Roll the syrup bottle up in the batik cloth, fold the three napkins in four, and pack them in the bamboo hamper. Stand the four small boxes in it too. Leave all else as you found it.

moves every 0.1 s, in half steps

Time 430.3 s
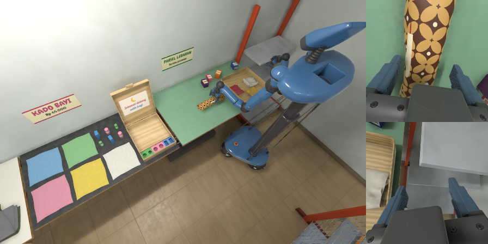C558 R755813648481577561566463566074e773829561 L598857549492599513447485584088e664827500

L500538500494500496500
L500530500495500498500
L500520500497500499500
L502510499
hold
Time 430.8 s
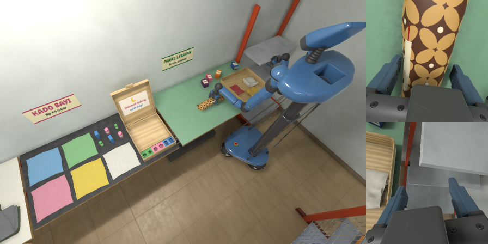C558 R755813649481577561566463566074e773829561 L598864549494599509447489584088e665827500

hold
hold
L500500500500500500494
hold
hold
L500498500500500500494
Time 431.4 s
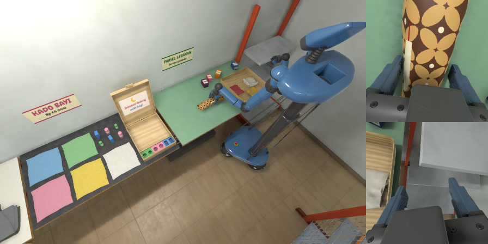C558 R755813648481577561566463566074e773829561 L598864549494599509447489584076e665827500

hold
L500498500500500500494
hold
L500500500500500500494
hold
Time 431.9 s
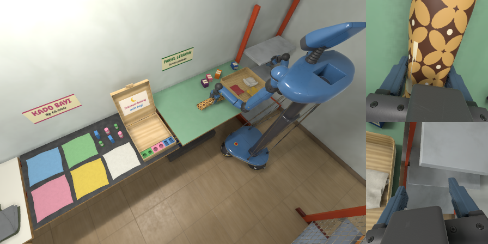C558 R755813648481577561566463566074e773829561 L598864549494599509447489584064e665827500

L498500501500500500494
hold
hold
hold
L500502500500500500494
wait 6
L499496503
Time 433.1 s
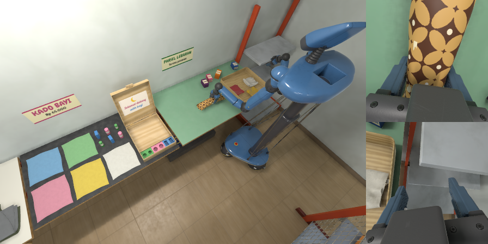C558 R755813648481577561566463566074e773829561 L598864549495599508447490584063e664827500

L499488503503500501500
L499480503505500502504
L498470501506500504500
L500462500506500504500
L502454499506500504500
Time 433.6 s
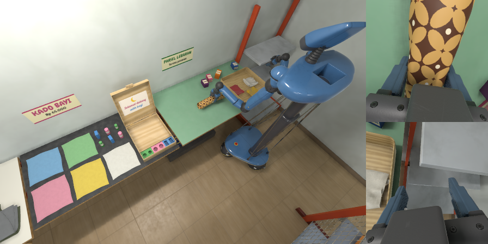C558 R755813649482577561566463566074e773829561 L597858549492599513447485584062e664827500

L501456502506500504500
L500460504506500504500
L500462504507500506500
L501462506507500506500
L502462508509500505500
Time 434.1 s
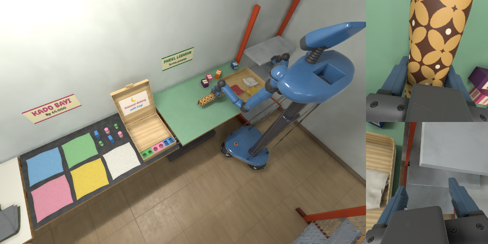C558 R755813649482577561566463566074e773829561 L597848551488597519448478583062e664827500

L501462511509500505500
L501462513507500506500
L501462515507500506500
L501464515506500504500
L502468514506500504500
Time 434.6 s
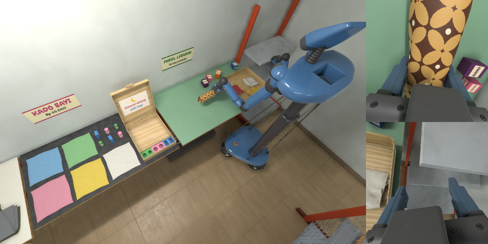C558 R755813649481577561566463566074e773829561 L597839555484595525449470581062e662826502

L503474512506500504500
L503480507505500502500
hold
L500494500
hold
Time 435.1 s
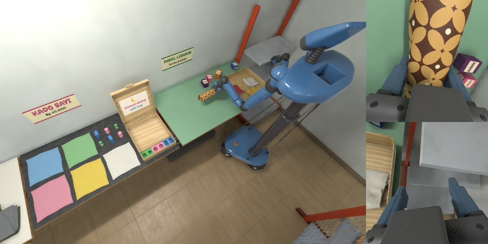C558 R755813649481577561566463566074e773829561 L597837556483595528449468580062e662826502

hold
hold
hold
hold
hold
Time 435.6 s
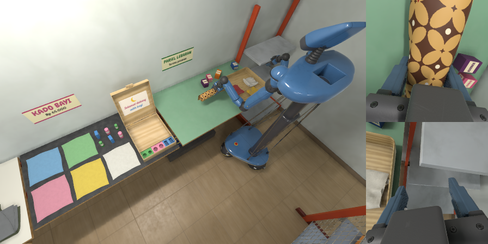C558 R755813649481577561566463566074e773829561 L597837556483595528449468580062e662826502

hold
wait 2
L507490506501500502500
L514484516504500503500
L519480526504500503500
L525476535506500504500
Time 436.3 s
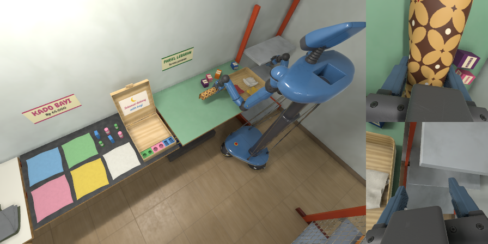C558 R755813648482577561566463566074e773829561 L600834561481594529450465579062e662826503

L529474539506500504500
L535476541506500504500
L537478540506500504500
L538482538506500504500
L539486535
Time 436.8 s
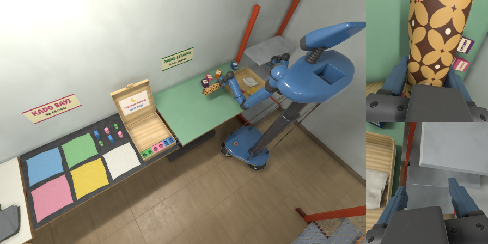C558 R755813649482577561566463566074e773829561 L610830572478592534451460577062e665826506

L542490533
L544492532
L545494534
L545494534
L545494534
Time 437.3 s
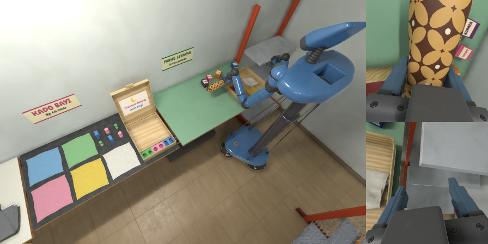C558 R755813649482577561566463566074e773829561 L621829581478592534451460577062e668826510

L544494532
L544492532
L546494532
L547494533499502498500
L547494533
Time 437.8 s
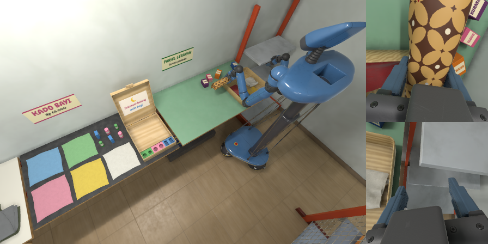C558 R755813649482577561566463566074e773829561 L634829591479592533451460578062e671825514

L547494533
L546496532500500500500
L546496532499500498500
L546496532496500497500
L546496532496500497500
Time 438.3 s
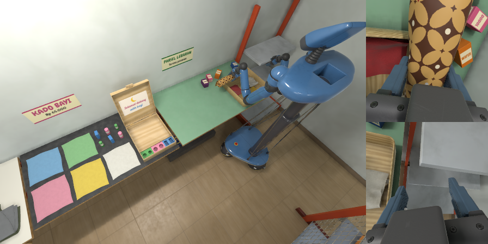C558 R755813649482577561566463566074e773829561 L646829600480593531451463579062e674824520

L548496531496500497500
L549496528496500497500
L549496528496500497500
L549498528
L549498528496500497500
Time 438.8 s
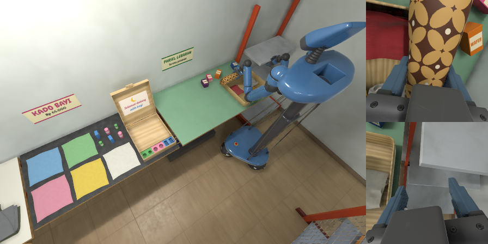C558 R755814649481577561566463566074e773829561 L659830608482594528450467580062e678821527

L549498528
L549498528498500496500
L548498526496500497500
L546498527496500497500
L546500527496500495500
